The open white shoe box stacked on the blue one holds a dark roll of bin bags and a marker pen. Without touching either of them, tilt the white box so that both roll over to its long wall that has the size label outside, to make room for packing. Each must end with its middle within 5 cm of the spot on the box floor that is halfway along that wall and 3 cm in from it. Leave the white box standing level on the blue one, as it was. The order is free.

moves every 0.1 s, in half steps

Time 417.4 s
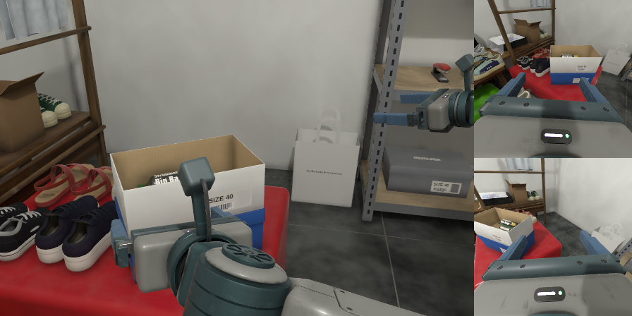C526 R580571459432522570569488571110e707547424 L478573354461527588592509538110e587570287

R502498499500500500460 L502498499
R488502502496502498460
R465506511491504496460
R434512521484508493500
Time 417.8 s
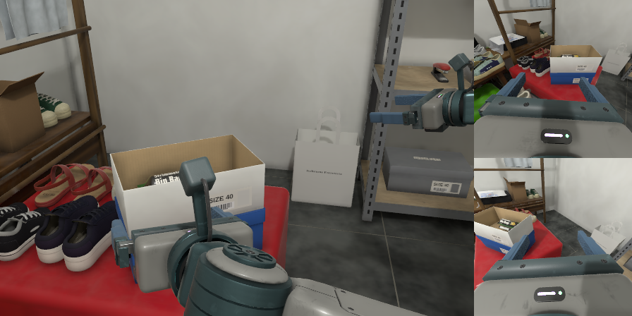C526 R576572460433525570570490571089e705549424 L478572354461527588592509538110e587570287

R407518530477512488460
R386522535473514485460
R379520534471514485476
R376518533471514485500
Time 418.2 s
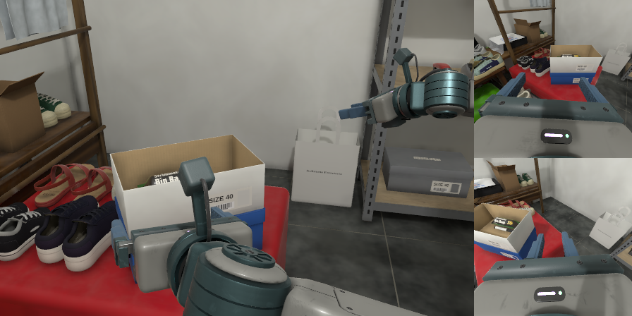C526 R557576467442541570575494566036e683562426 L478573354461527588592509538110e587570287

R378516532471514485500 L501496497
R378516532471514485500
R378514532470514483500
R380516531470514483500
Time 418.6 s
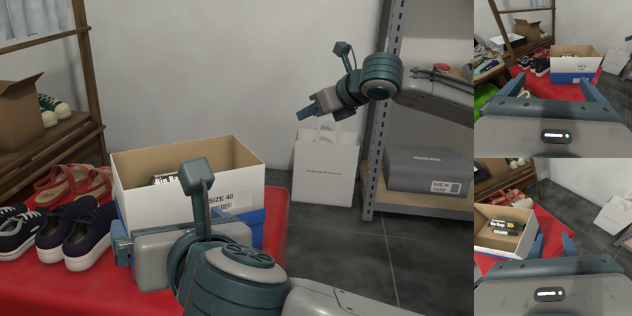C526 R535580473453559565580498560036e653570428 L478572354461527588592509538110e587570287

R380516531468514484500
R383520532467516482500
R387522532464518481500
R398528530464518481500
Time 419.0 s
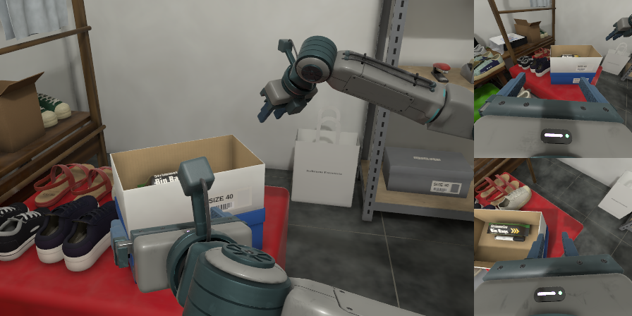C526 R515584479466576556586500552036e622567430 L478573354461527588592509538110e587570287

R410532528462518482500
R430534523465516483500
R451534519468516484500
R472530511474512487500
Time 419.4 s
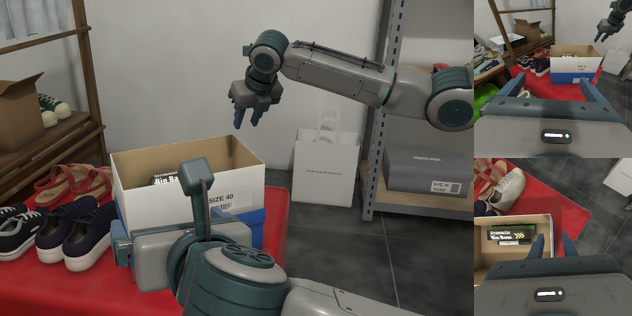C526 R503591483480589541590501543036e601558434 L478573354461527588592509538110e587570287

R486524508481510490500
R496514505487506494500
R499506503
hold
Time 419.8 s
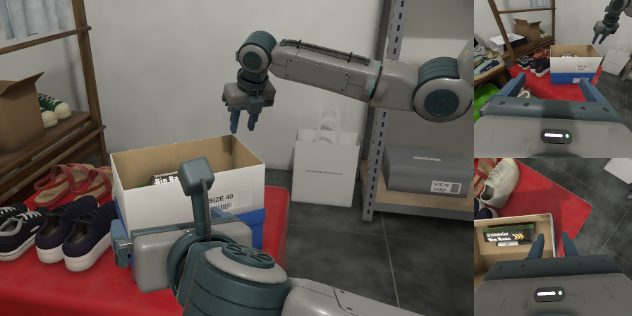C526 R501594484485593535592500539036e595554436 L478572354461527588592509538110e587570287

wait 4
R502496499
R503494498
hold
hold
hold
R500500500
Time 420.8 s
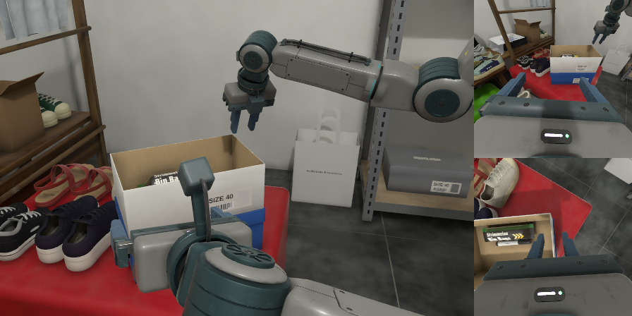C526 R502594484485593535592500539036e595554436 L478572354461527588592509538110e587570287

R496512505
R492528509
R488546516
R488556519
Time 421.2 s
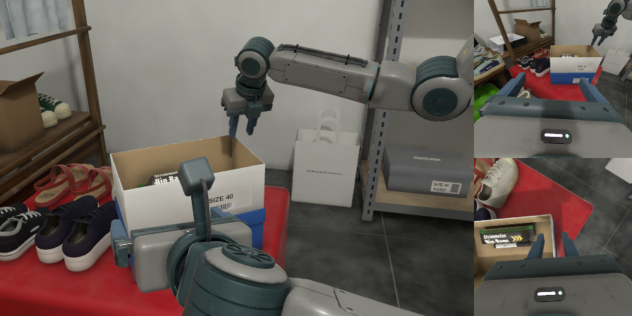C526 R500598485485593535592500539036e594553436 L478572354461527588592509538110e587570287

R490554519
R492548518
R496536514
R496524509
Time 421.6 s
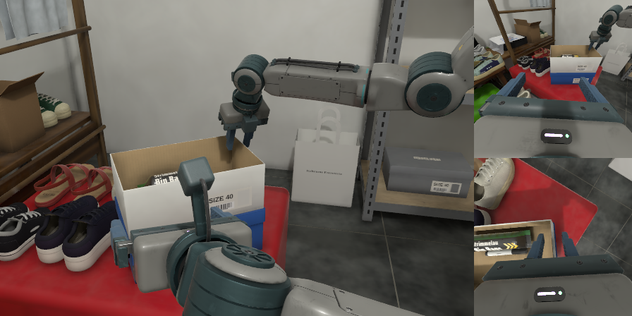C526 R499607488485593535592500539036e591552436 L478572354461527588592509538110e587570287

R498512504
hold
R502498499
hold
hold
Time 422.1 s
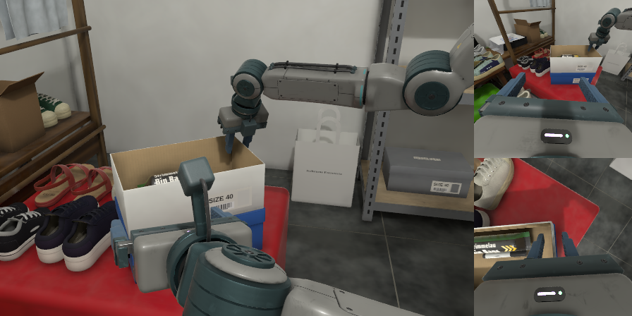C526 R498610489485593535592500539036e590551436 L478572354461527588592509538110e587570287

R502496499500500500494
hold
hold
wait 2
R502496499502500499494
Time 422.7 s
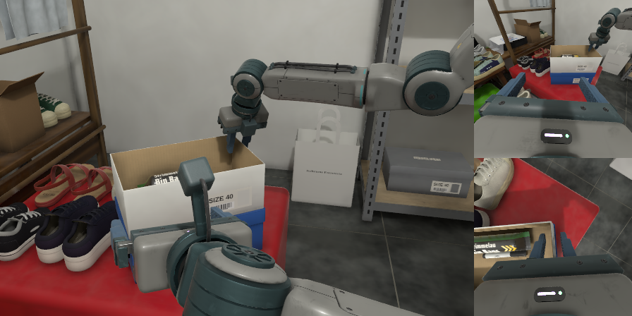C526 R498610489485593535592500539030e590551436 L478572354461527588592509538110e587570287

hold
R502498499500500500494
hold
R502496499501500502494
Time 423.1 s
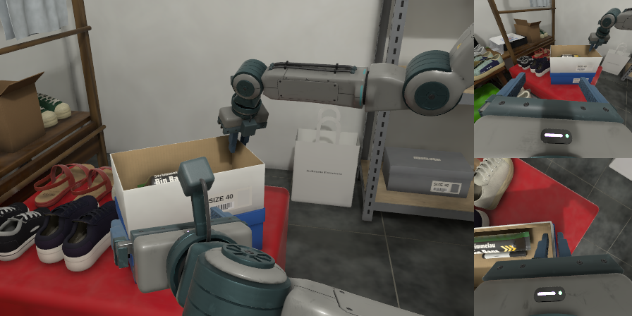C526 R498610489485593535592500539018e590551436 L478572354461527588592509538110e587570287

hold
R501496497500500500497
hold
R499496498500500500497
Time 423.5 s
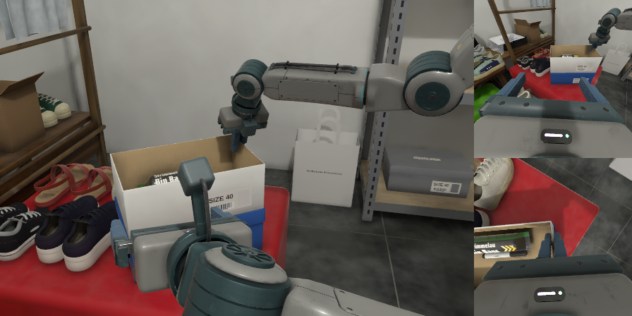C526 R498610489485592535592500539007e590551436 L478572354461527588592509538110e587570287

R502496499
hold
R502492496504500502500
R503482494509500504497
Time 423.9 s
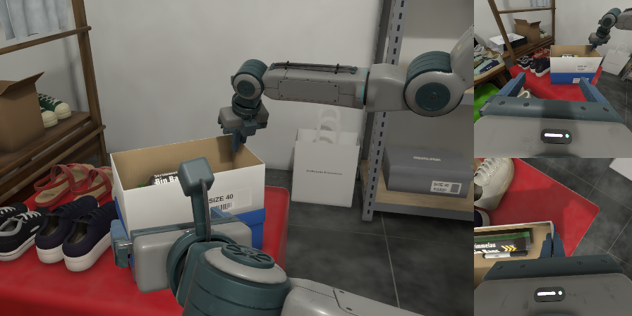C526 R498609489485592536592500540003e591551436 L478573354461527588592509538110e587570287

R506470485518500508500
R509458479527500512500
R514452472533500514504
R514448467536500514500
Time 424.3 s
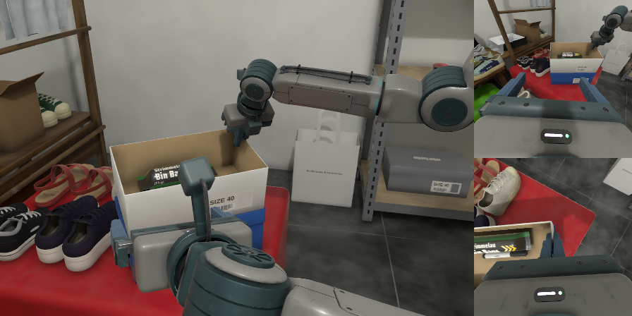C526 R500604486480586547592500539002e597557431 L478572354461527588592509538110e587570287

R514452467533500514500
R513460470530500513500
R511468475525500511500
R510476481518500508500
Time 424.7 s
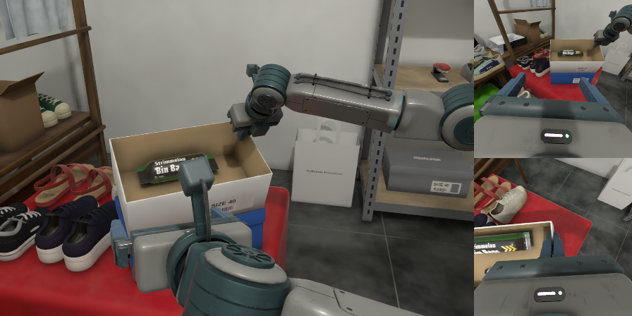C526 R502597481474575561592500539003e603563424 L478573354461527588592509538110e587570287

R507480484513500506500
R506484487510500506500
R504488491
R503492494504500502500
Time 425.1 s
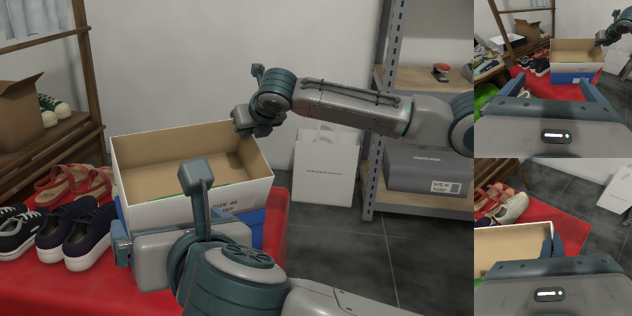C526 R503595479472569566592500539003e606565420 L478572354461527588592509538110e587570287

hold
hold
hold
R498502505495500498500
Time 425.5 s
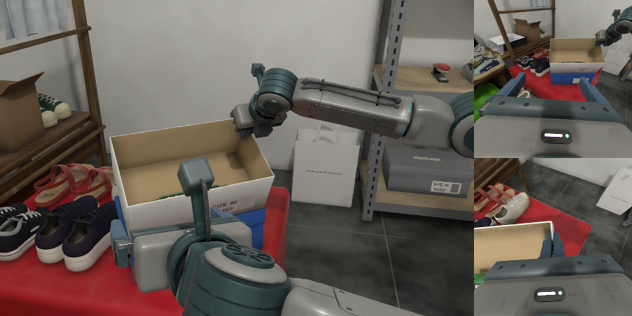C526 R503595479471569566592500539003e606565420 L478572354461527588592509538110e587570287

R494510515488500495500
R490522524479500491500
R487530530473500488500
R488534532470502487500
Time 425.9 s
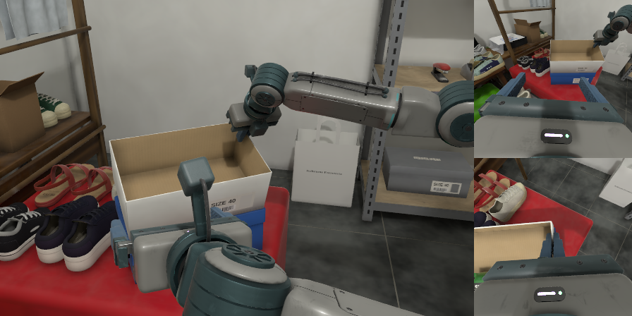C526 R501600483475579557592500540003e602562425 L478572354461527588592509538110e587570287

R488536532469502485500
R492534527472502486500
R492530523475502489500
R494526517479502491500
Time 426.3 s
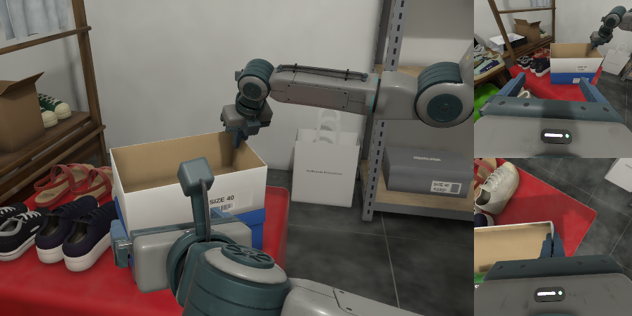C526 R499606487482589542592500539003e595556433 L478573354461527588592509538110e587570287

R496520514484500493500
R498514508488500495500
R500508504492500498500
hold
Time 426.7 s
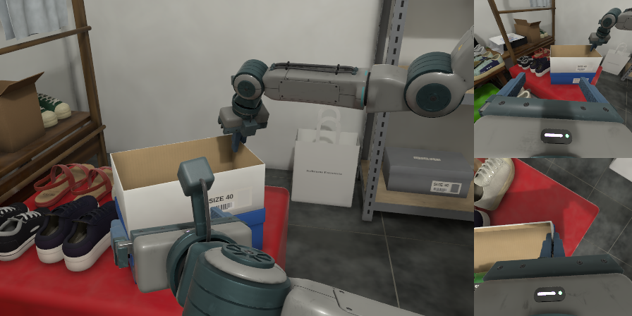C526 R498609489484592536592500540003e591552436 L478573354461527588592509538110e587570287

hold
hold
R502498499499500498540
R502498499499500498540
R502498499499500498540
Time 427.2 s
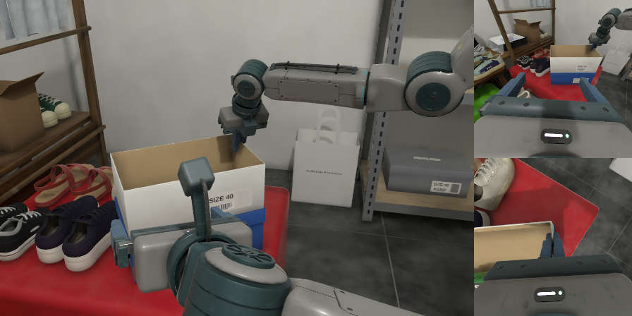C526 R498609489485592536592500540013e591551436 L478572354461527588592509538110e587570287

R502498499497500499540
R500496500498500501526
R502496499500500500500
hold
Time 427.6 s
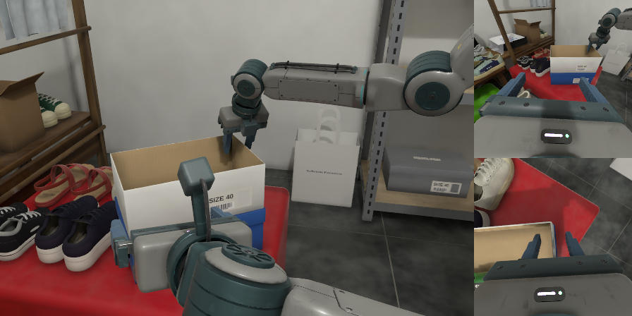C526 R498610489485592535592500540050e591551436 L478572354461527588592509538110e587570287

hold
R501494497
R504476491
R510452481
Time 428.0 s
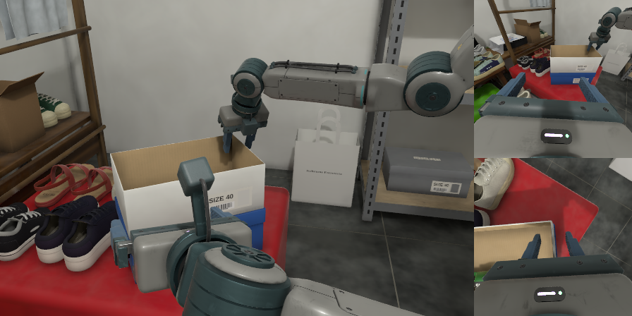C526 R499608489485592535592500540050e591551436 L478573354461527588592509538110e587570287

R520422466
R532402454
R548398443
R560406436
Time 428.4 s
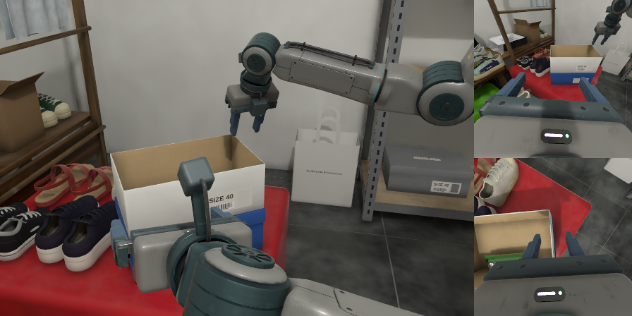C526 R504592481485592535592500540050e597556435 L478572354461527588592509538110e587570287

R563428441
R556450452
R536472470
hold
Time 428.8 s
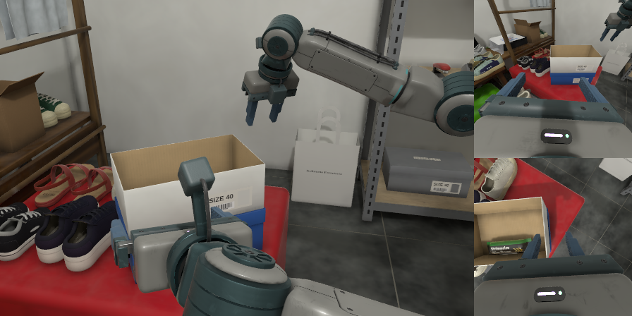C526 R513584473485592535592500540050e605560433 L478572354461527588592509538110e587570287

hold
hold
hold
hold
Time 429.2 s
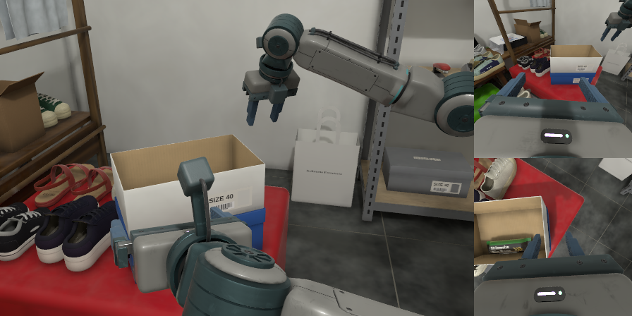C526 R513584473485592535592500540050e605560433 L478572354461527588592509538110e587570287

hold
hold
hold
hold
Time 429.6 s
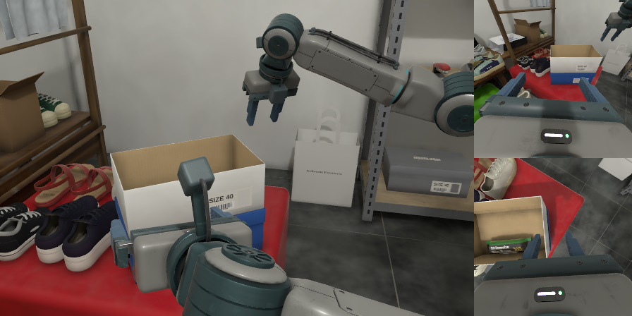C526 R513584473485592535592500540050e605560433 L478572354461527588592509538110e587570287

done
